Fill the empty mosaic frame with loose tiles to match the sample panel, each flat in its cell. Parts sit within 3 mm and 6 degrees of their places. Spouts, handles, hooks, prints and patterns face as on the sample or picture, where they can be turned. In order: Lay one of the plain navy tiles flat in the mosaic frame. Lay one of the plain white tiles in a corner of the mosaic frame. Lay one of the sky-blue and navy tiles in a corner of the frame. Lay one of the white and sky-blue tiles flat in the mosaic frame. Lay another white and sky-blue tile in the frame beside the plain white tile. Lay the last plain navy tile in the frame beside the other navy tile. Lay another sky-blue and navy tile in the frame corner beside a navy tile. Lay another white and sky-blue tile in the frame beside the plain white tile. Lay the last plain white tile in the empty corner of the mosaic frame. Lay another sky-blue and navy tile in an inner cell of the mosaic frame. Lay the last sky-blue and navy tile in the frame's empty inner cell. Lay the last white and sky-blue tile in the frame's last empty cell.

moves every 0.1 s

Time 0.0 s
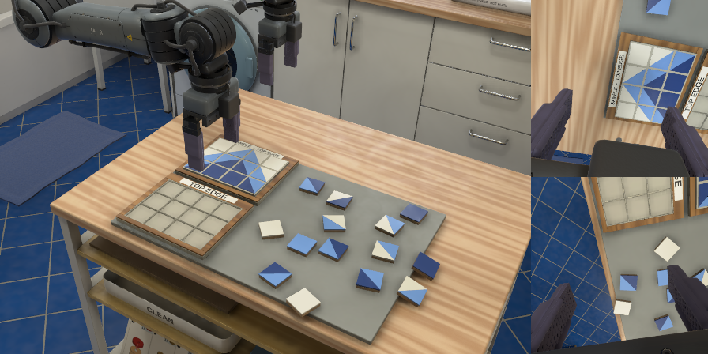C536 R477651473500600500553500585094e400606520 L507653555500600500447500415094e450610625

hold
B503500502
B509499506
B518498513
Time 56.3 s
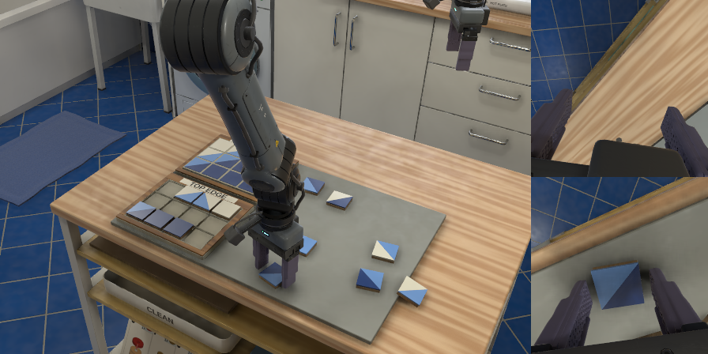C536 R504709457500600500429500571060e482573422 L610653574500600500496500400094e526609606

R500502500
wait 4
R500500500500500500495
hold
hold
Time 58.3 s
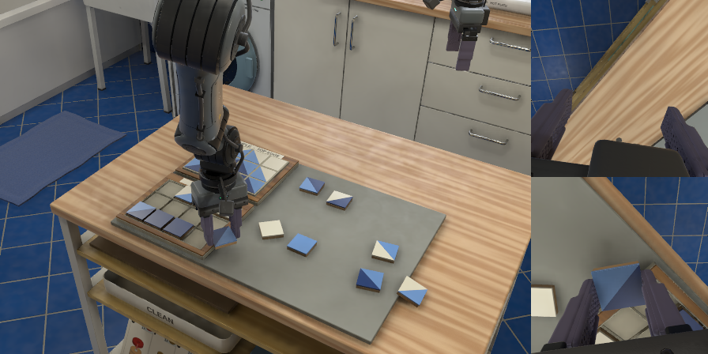C536 R476700474500600500412501453044e479571422 L610653574500600500496500400094e526609606

R468506520500456500500
R471505518500461500500
R480503513500473500500
R490502506500486500500
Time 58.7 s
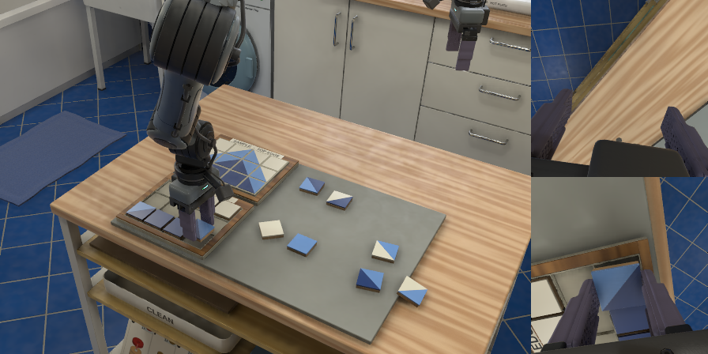C536 R465702481500600501444501417044e477577427 L610653574500600500496500400094e526609606

R497501501500494500500
hold
hold
R500503500
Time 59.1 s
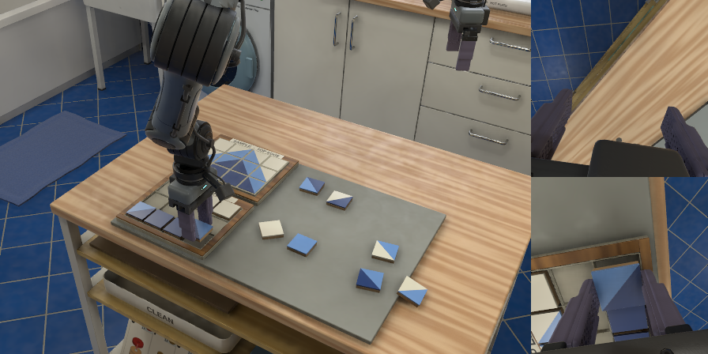C536 R465703481500600501447501415044e477577427 L610653574500600500496500400094e526609606

R500506500
R500507501
R500508500
R500507499
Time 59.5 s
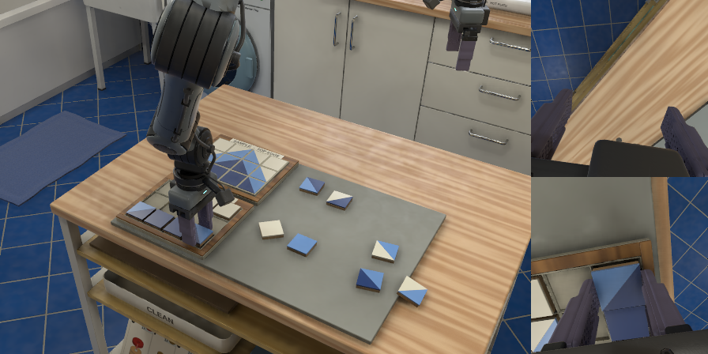C536 R465706481500600501447501415044e477579429 L610653574500600500496500400094e526609606

R500504500
R500502500
R500501500500500500510
hold
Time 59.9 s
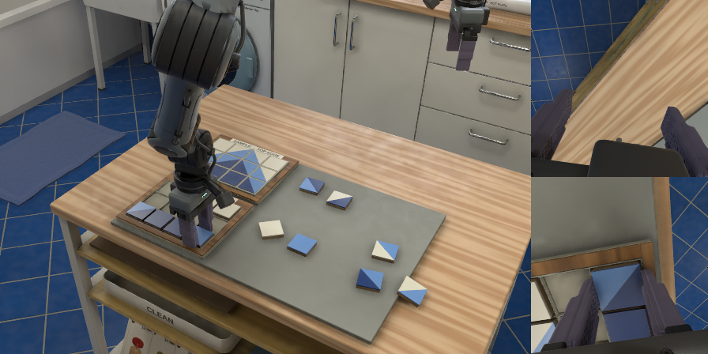C536 R465707481500600501447501415044e477580430 L610653574500600500496500400094e526609606

hold
hold
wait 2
R500499500
R500496500500500500506
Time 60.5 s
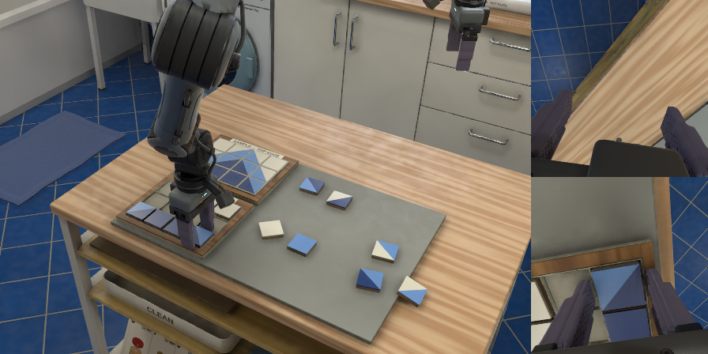C536 R465707481500600501447501415054e477580429 L610653574500600500496500400094e526609606

R503491499
R509488497500500501500
R524488492501500502500
R540490486502500503500
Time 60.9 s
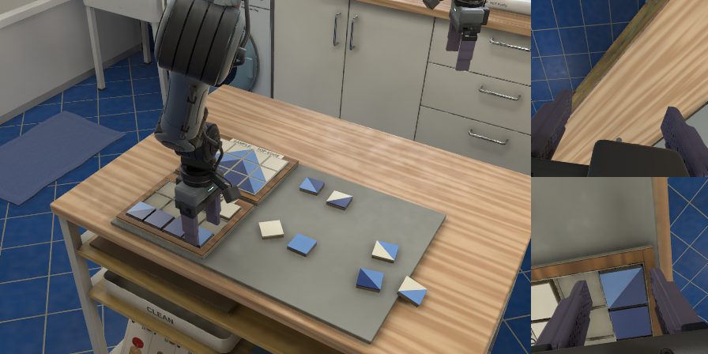C536 R470702480499600501447500415060e480576425 L610654574500600500496500400094e526609606

R552494482502500504500
R557498481503500504500
R559500481503500504500
R560500481503499505500
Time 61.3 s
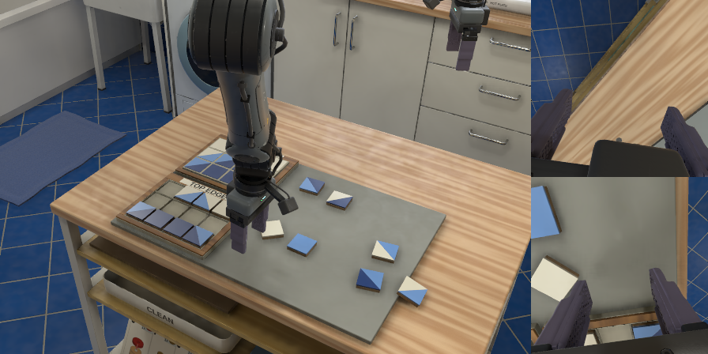C536 R494701471493600505447501415060e491571418 L610653574500600500496500400094e526609606

R559500480503499505500
R559500480503500505500
R558500480503500505500
R559500481503499505500
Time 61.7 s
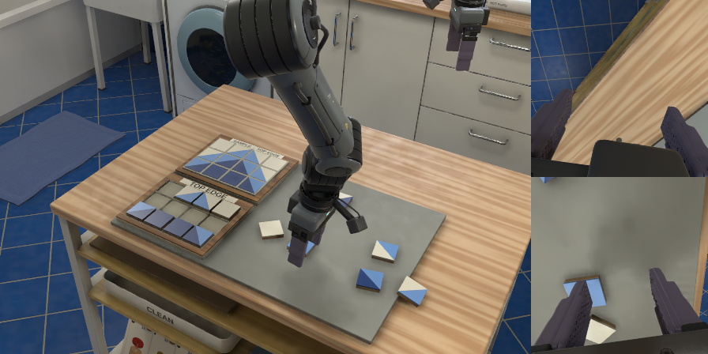C536 R517701463487599509447501415060e502572418 L610653574500600500496500400094e526609606

R559500481503499505500
R559501480503500504500
R559505480502500504500
R558507481502499505500
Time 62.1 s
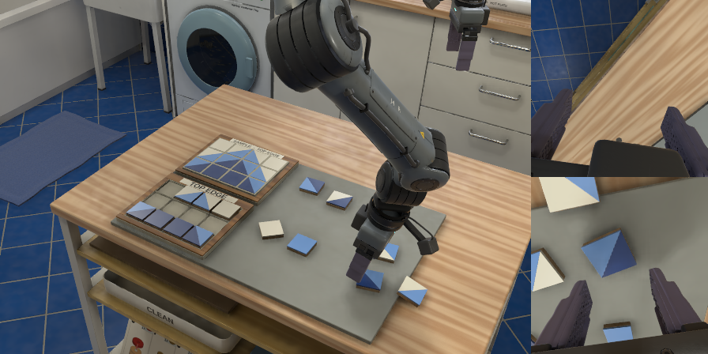C536 R547702453480597514447501415060e516578424 L610653573500600500496500400094e526609606

R555508483502499504500
R548508483502500503500
R531506488501500503500
R516503494
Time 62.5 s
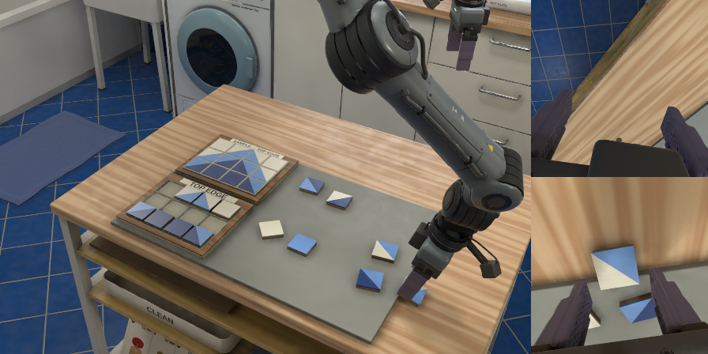C536 R567704447475595517448502415060e535584436 L610653574500600500496500400094e526609606

R505501496
hold
hold
R500501500
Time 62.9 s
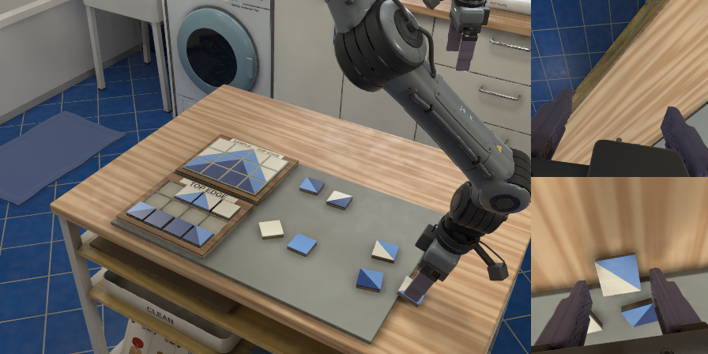C536 R569705446474595517448501415060e536584437 L610653574500600500496500400094e526609606

hold
hold
R499504501
R498508501
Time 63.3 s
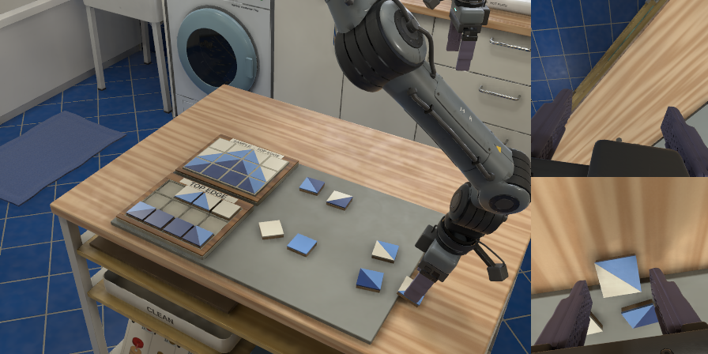C536 R568705446474595516448501415060e537585438 L610653573500600500496500400094e526609606

R498510502
R498510502
R498508501
R498506501500500500480
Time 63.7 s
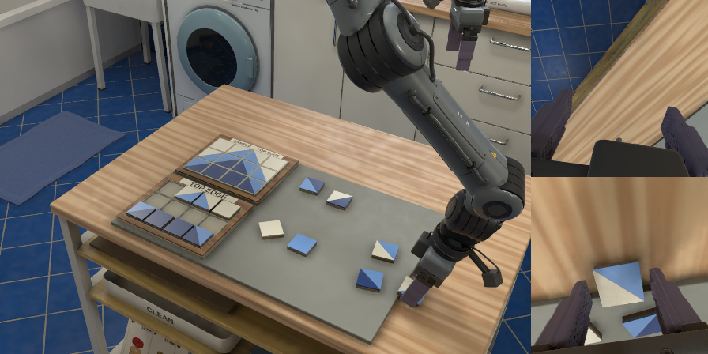C536 R568709447474595517448501415060e538587441 L610653574500600500496500400094e526609606

R499504500
hold
R500501501
hold
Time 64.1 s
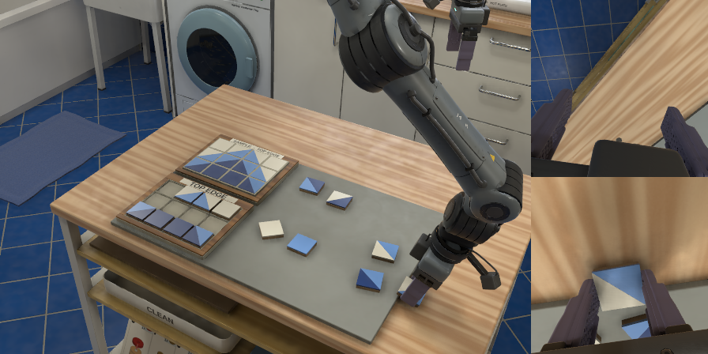C536 R567711447474595517448501415044e539588442 L610653574500600500496500400094e526609606

hold
R500500501500500500495
hold
hold
hold
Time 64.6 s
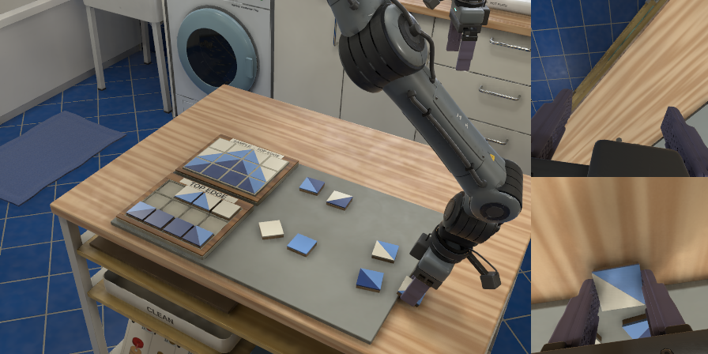C536 R567711447474595517448501415044e539588442 L610653574500600500496500400094e526609606

R500497500
R499493500
R497484500500501500500
R491477503499504500500
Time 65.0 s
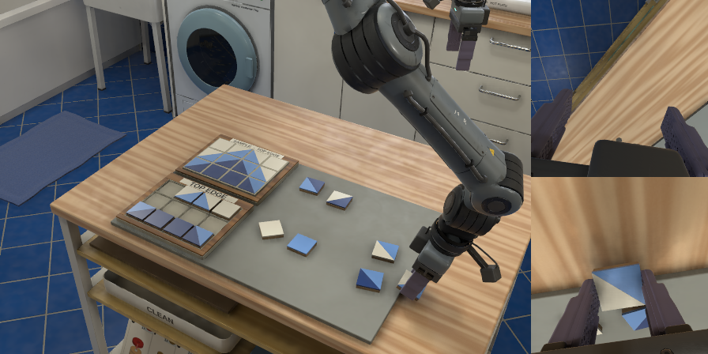C536 R566706448475595517447501415044e536586438 L610653574500600500496500400094e526609606

R477477509496510500500
R463482517494517500500
R453490523493522500500
R448496525493524500500
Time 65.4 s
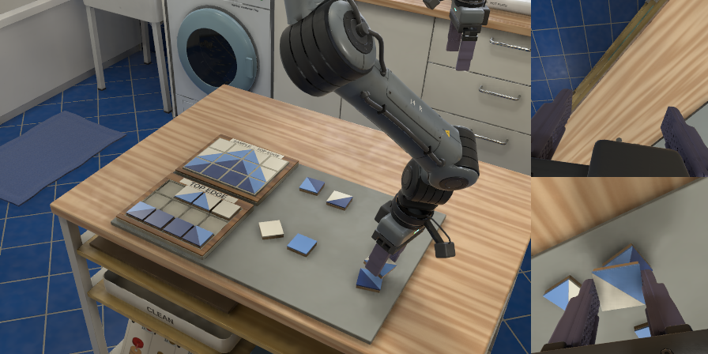C536 R549699455479597513426493433044e518580426 L610653573500600500496500400094e526609606

R446499526493525499500
R445500526493526498500
R445500526493526498500
R445500526494526498500
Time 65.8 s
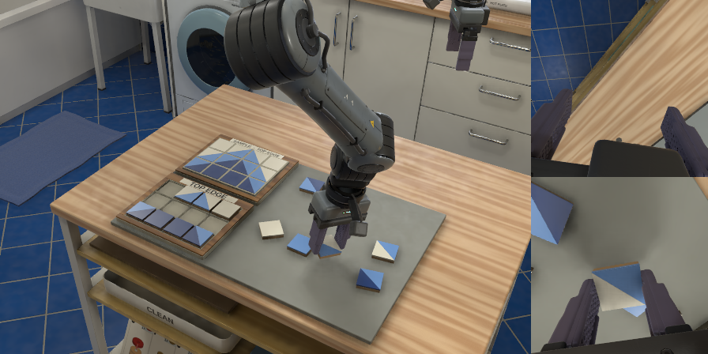C536 R525699467486599509406489468044e501576421 L610653574500600500496500400094e526609606

R446500526494526498500e472494497
R445500525494525498500
R446501525495525497500
R445502525496526497500
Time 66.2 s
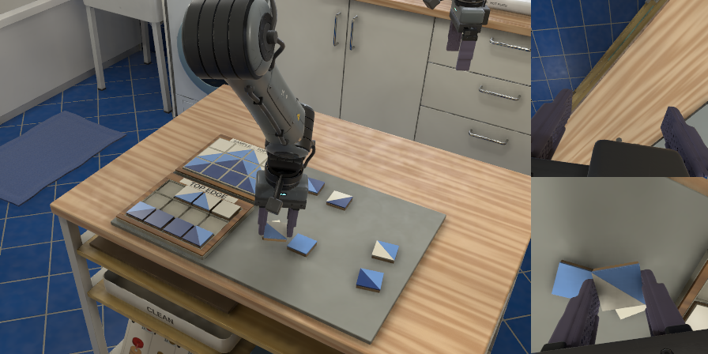C536 R501699478492600505401492507044e488574421 L610653574500600500496500400094e526610606

R445504526496526496500
R447505525495526496500
R450505523496524496500
R457505520497521496500
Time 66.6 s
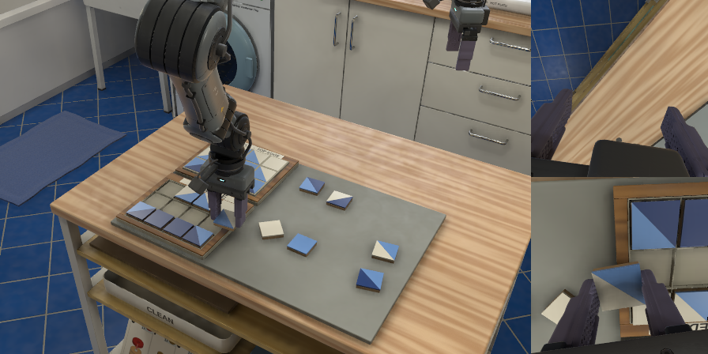C536 R478701489498600501410498544044e473577429 L610653574500600500496500400094e526610606

R472504513498514497500
R486502507499507499500
R496501502
R498500501500501500500
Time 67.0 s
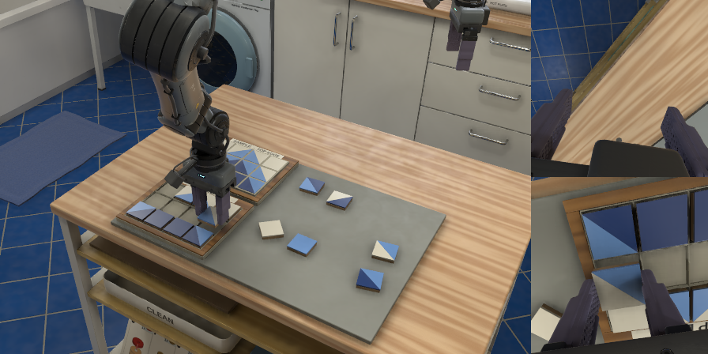C536 R472702492500600500415500553044e467579434 L610653574500600500496500400094e526610606

hold
hold
R501503500
R501506500
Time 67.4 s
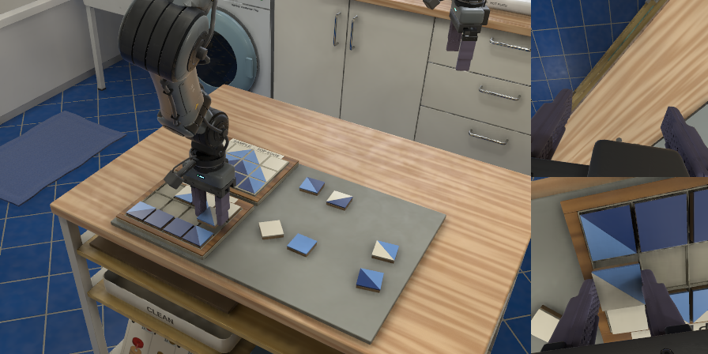C536 R472703492500600500415500553044e467580435 L610653574500600500496500400094e526610606

R500508500
R499509500
R500507500
R501504499
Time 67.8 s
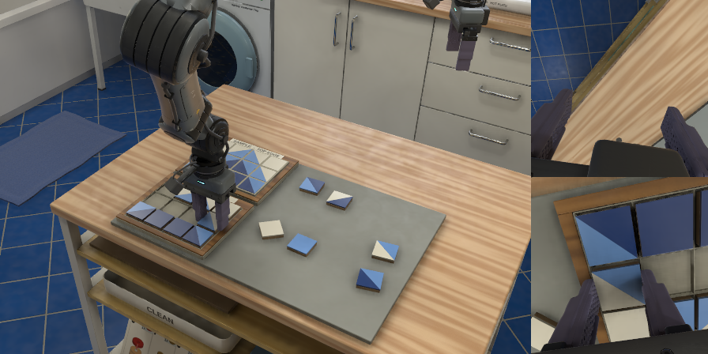C536 R472706492500600500415500553044e467581436 L610653574500600500496500400094e526610606

R501502499
R500502500500500500510
hold
hold
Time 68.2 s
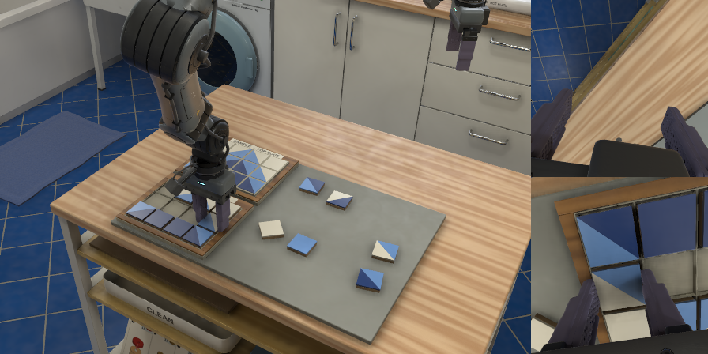C536 R472707492500600500415500553044e467582437 L610653574500600500496500400094e526610606

hold
hold
hold
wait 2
R500498500
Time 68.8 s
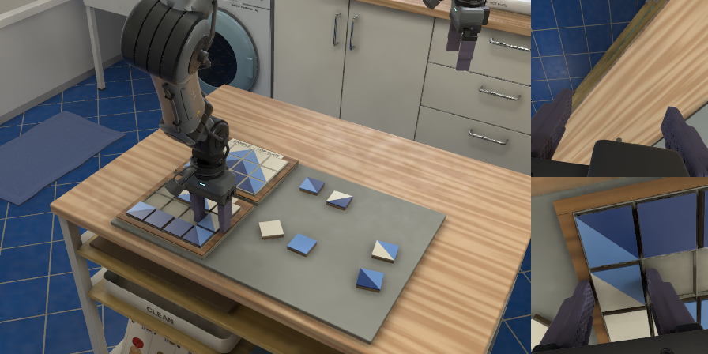C536 R472707492500600500415500553054e467582437 L610653574500600500496500400094e526610606

R501496500500499500506
R504492500500497500500
R511489499500492500500
R529491497500480500500
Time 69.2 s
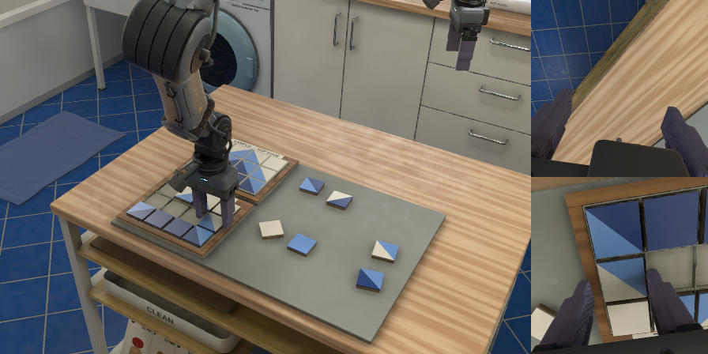C536 R474704492500600500412500548057e468580434 L610653574500600500496500400094e526610606

R547494497500468500500
R558499496500461500500
R556502496500462500500
R540502497500473500500
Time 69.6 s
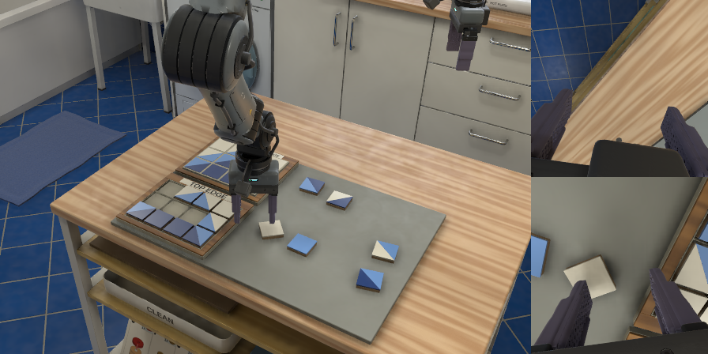C536 R497703490501600500400501497060e482582429 L610653574500600500496500400094e526610606

R520501498500485500500
R507501499500494500500
hold
hold
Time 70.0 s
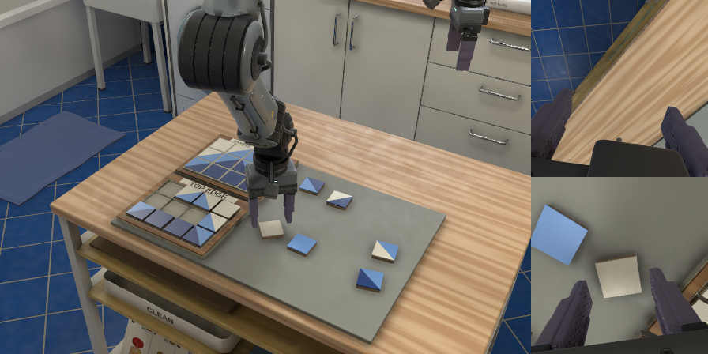C536 R502703489500600500402500482060e485583429 L610653574500600500496500400094e526610606

hold
R500504501
R500508501
R500510501
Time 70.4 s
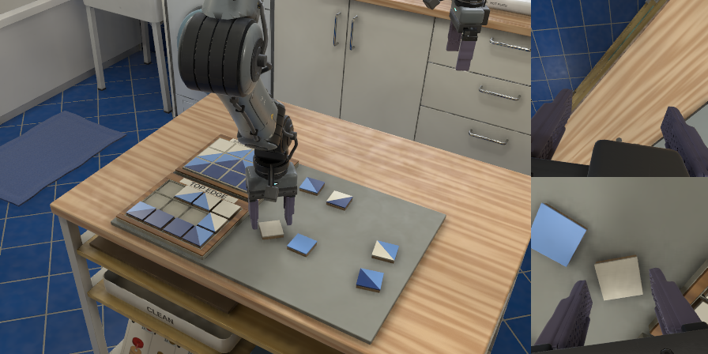C536 R502705490501600500401501483060e485584430 L610653574500600500496500400094e526610606

R500511500
R500509500
R500506500500500500480
R500504499
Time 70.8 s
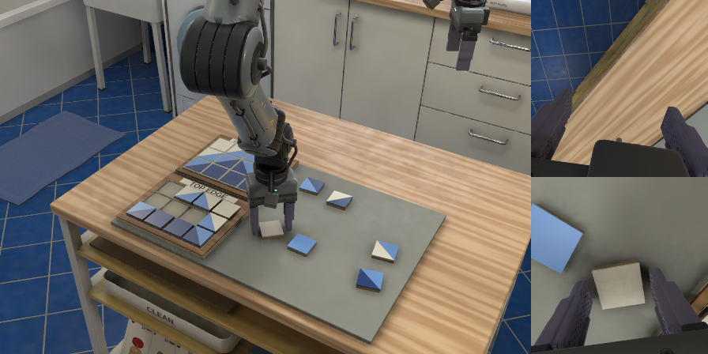C536 R502709489501600500401501483060e485586432 L610653574500600500496500400094e526610606

hold
hold
hold
hold
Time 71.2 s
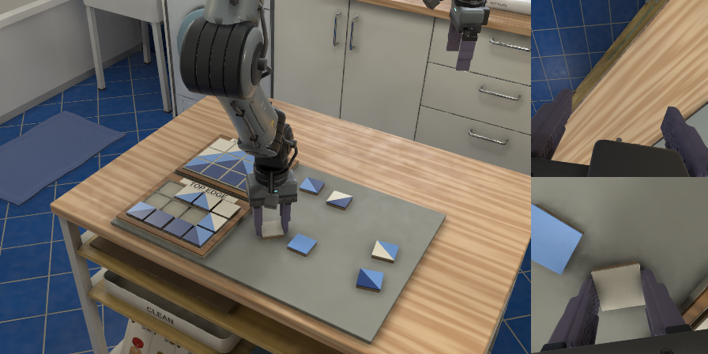C536 R502709489501600500401501483044e485586432 L610653574500600500496500400094e526610606

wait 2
R499498500500500500495
R499494501
R497486502500498500500
R492480504500496500500
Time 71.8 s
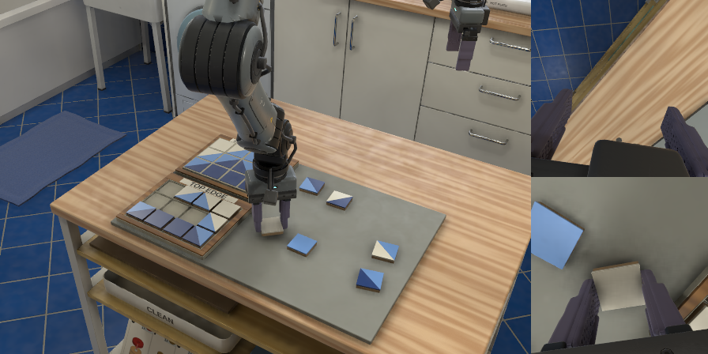C536 R502706490501600500402501482044e485585431 L610653574500600500496500400094e526610606

R479480511500491500500
R466484520500486500500
R455491527500481500500
R451497530500479500500
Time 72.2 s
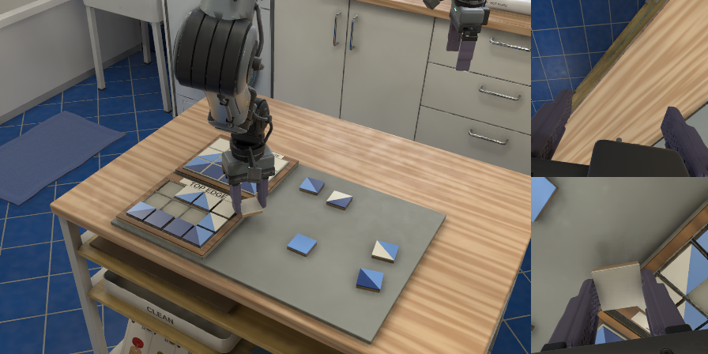C536 R488699498500600500407500462044e483584431 L610653574500600500496500400094e526610606

R449500530500478500500
R449501530500478500500
R449503530500478500500
R449505530500478500500
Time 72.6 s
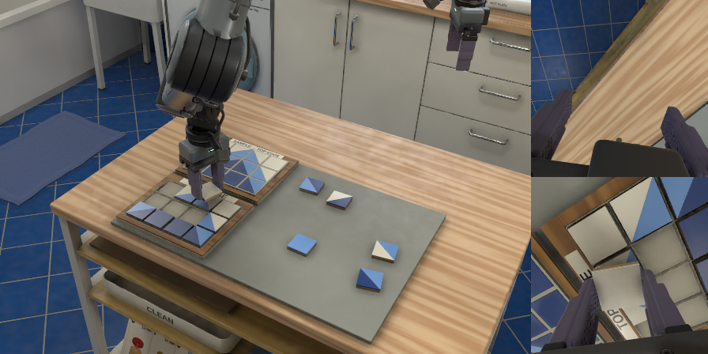C536 R468700509500600500422500437044e478593442 L610653574500600500496500400094e526610606

R453506528500479500500e491518535
R459505524500482500500e492514532
R473503516500488500500
R485501509500494501500
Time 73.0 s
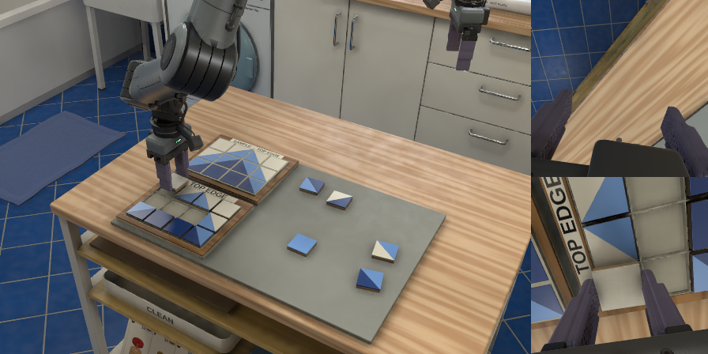C536 R449702521501600501444501417044e474599456 L610653574500600500496500400094e526610606

R494501503
R498500500500499500500
R500500500
hold
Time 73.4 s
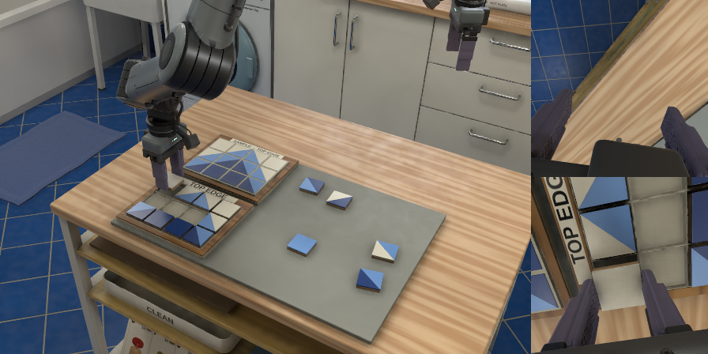C536 R447702522500600500447500415044e474599457 L610653574500600500496500400094e526610606

hold
hold
R500502500
R500505500
R500507501
